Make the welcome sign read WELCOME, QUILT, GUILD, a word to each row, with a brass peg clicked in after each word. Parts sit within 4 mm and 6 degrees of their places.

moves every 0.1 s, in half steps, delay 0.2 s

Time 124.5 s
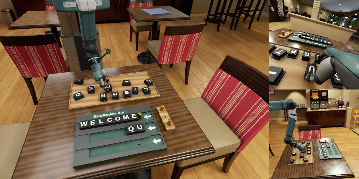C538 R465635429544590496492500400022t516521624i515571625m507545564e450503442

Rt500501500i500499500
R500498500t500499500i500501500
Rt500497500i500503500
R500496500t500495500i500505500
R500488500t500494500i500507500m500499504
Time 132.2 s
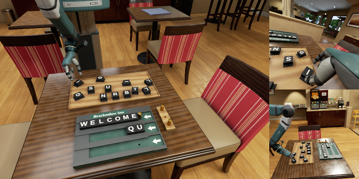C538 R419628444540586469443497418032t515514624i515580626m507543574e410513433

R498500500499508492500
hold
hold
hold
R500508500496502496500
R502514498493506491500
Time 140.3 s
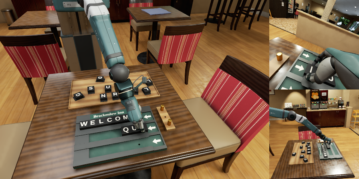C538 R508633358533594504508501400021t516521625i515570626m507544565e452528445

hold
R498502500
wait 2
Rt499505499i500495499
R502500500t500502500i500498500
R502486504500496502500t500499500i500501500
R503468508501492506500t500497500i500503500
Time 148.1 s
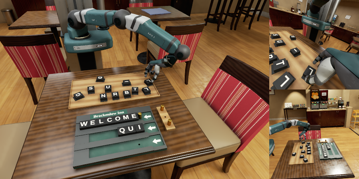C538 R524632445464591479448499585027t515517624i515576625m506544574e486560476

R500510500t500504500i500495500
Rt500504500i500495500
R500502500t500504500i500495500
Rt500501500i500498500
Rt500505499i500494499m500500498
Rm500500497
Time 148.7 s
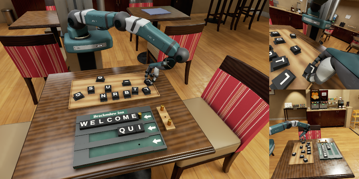C538 R524635445465591479448500585021t515521624i515571626m506543573e486562476

Rt500507499i501492499m500500497
Rm500500497
Rm500500497
Rt500507499m500500497
Rm500500497
R502500500
Rm500500497
hold
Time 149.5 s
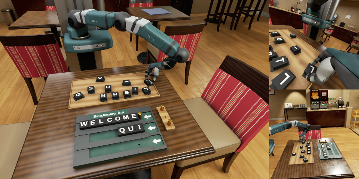C538 R524635445465591479448500585020t515522624i515571626m506544567e486562476

hold
R500488500498502500500
R500474500492506499500
R500458502486512499500
R500450502480518498500
R502458502472526498500
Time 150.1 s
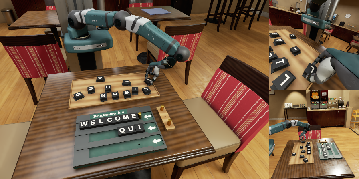C538 R524631445464590477451503587020t515522624i515571626m506544565e486557476

R502472500466534495500
R501486492460546495500
R501496484456556492500
R500502472453570490500
R501502464451580488500
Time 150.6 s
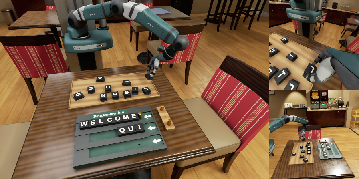C538 R524623444457583463479531593020t515522624i515571626m506544565e482542478

R502502452451590486500
R501500440455598482500
R500500428460602479500
R499498418462606477500
R497498409468608473500
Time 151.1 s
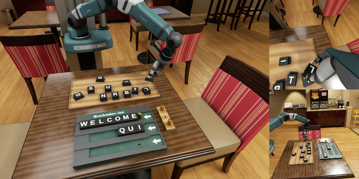C538 R524623432439574472549563560020t515522624i515571626m506544565e475534474

R494498403472608470500
R490496401475608466500
R490494401479606464500
R488496403483602462500
R488498405487592461500
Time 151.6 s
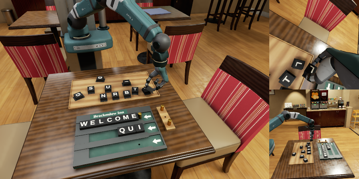C538 R523623410450586509582551473020t515522624i515571626m506544565e465529466

R486498406489582463500
R485500408493570465500
R487502411494558471500
R489502413494548475500
R491502419496538480500
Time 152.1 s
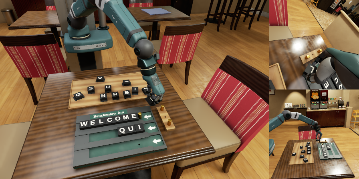C538 R522623386493597523550523417020t515522624i515571626m506544565e458530459

R492502429497528486500
R495502441499516492500
R496502450498510496500
R497508458
R499516468
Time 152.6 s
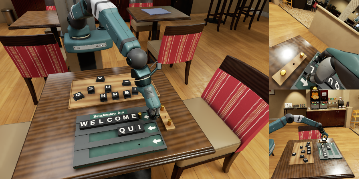C538 R521623368512597521529516406020t515522624i515571626m506544565e457540452

R498518478498502500500
R497514488
R499508494t501507499i500493498m500501499
hold
hold
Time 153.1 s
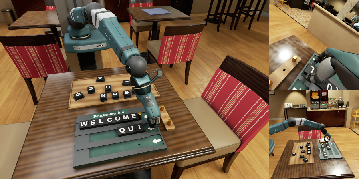C538 R521627361513597519527515405020t515522624i515571626m506544565e457548449

hold
R502508498502498502500
R502516498504498504500
R502518498504498504500
R500514500
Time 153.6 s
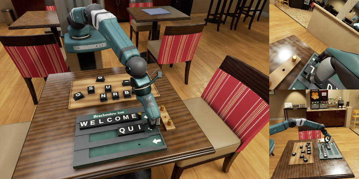C538 R521628361512597520528516405021t515522624i515571625m506545564e457551448

R500508498
R500506498
R500502496498500498500
R500500496494500498500
R500502498491500493500
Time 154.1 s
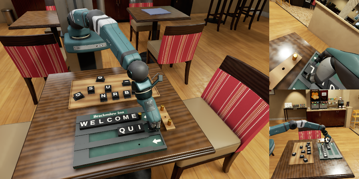C538 R521631360511597521528517406021t515522624i515570625m506545564e458554448

R496504502487500491500
R494506503485500491500
R492508505485500491500
R494506503
R494504501496500498500
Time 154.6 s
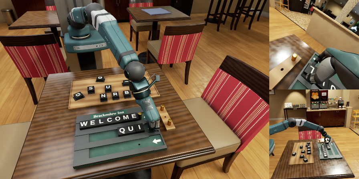C538 R521632361518598510529505404021t515521624i515570625m506545564e456544450

R494504500498500500500
R494504500
R492504499
R490502499500500502500
R488498499
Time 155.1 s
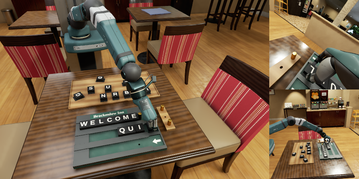C538 R520633361519598508529502404021t515521624i515570625m506545564e455543450

R484498497
R472498494498500504500
R461498491
R457498490498500506500
R462500493
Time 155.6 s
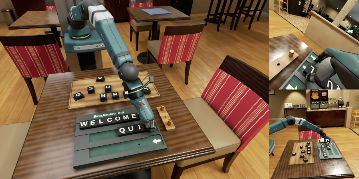C538 R513633359517598507529502404021t515521625i515570625m506545564e453540450

R470500494500500504500
R478500494
R488500497500500502500
hold
hold
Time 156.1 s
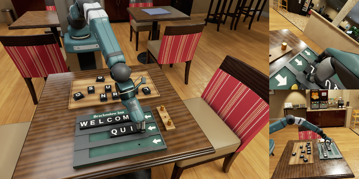C538 R507633358514599506529502404021t515521624i515570625m506545564e450538449

R500500500t499505499i501495499
R502498500t500502500i501498500
R502490500t500499500i500501500
R500480504t500497500i499503500
R497470518500502498500t500495500i499505500
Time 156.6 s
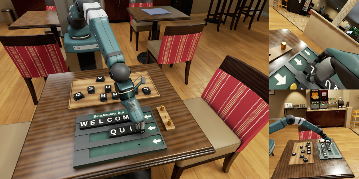C538 R507632358514599506529502404023t515520625i515571625m506545564e450538449

R495466536500504496500t500494500i500507500m500499504
R495474560501506492500m500499507
R493486584501508490500i501504500m500499507
R489496607501508486500m500500505
R486498625501510484500m500500503
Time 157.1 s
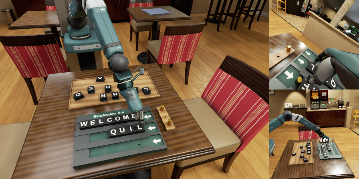C538 R506626370519598506526501403031t515514625i515578625m506543570e448525456

R487500633503510482500m500500502
R487502635503508482500
R489504636505506482500
R489504630505506482500
R491506610505504486500
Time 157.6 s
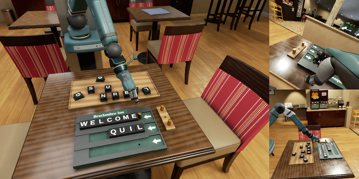C538 R502626406537593505517498402032t515514625i515579625m506543574e445508472

R495510590505502488500
R497512562505502492500
R501510538
R503506518502500498500
hold
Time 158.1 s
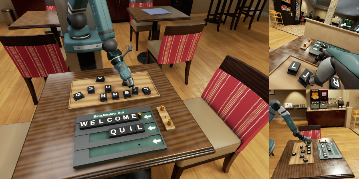C538 R501627423544590506515500401032t515514625i515579625m506543574e445503478

hold
R500500500
hold
R502506500
R504512500
R504516500
R504516500500500498500
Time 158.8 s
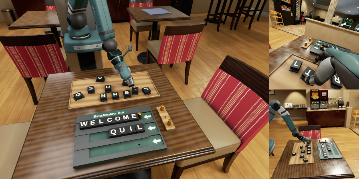C538 R501629424544589507515500401032t515514625i515579625m506543574e446504478

R504516500
R504516500t500501500i500499500
R502514500t500505500i500495500m500500499
R500512500t500504500i500496500m500500501
R498508500t500504500i500497500m500501500
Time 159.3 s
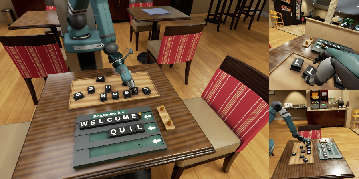C538 R502633424545589507515500401032t515514625i515579625m506543574e449507475

R498506500t500504500i500496500m500500501
R500504500t500505500i500496500
R500504500i500496500
Rt500505500i500496500
Rt500503499m500500499
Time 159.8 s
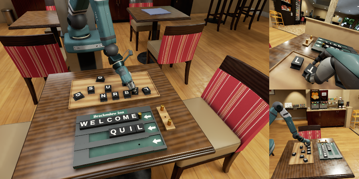C538 R502635424545589507515500401022t515521625i515573625m506543574e449508474

Rt500506499i500494499m500500497
hold
Rt500508499i501493499m500500497
Ri501493499m500500497
R500498498m500500497
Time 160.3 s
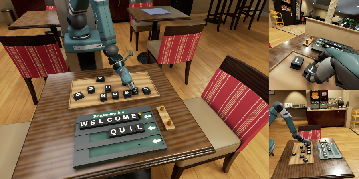C538 R502635424545589507515500401020t515522625i515572625m506543571e449508474

R503486490500500502500m500500497
R508472477500498504500
R516458451501496508500t501507499m500500497
R524448426501496514500
R532454398503494518500
R538466381504492520500m500501499
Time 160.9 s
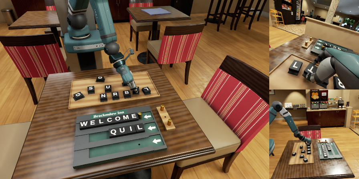C538 R505627415539592508517502402020t515522625i515572625m506543566e447506476

R543482369506488523500
R541494365506488523500
R539498365506486521500
R539502369504486520500
R533508386505488516500
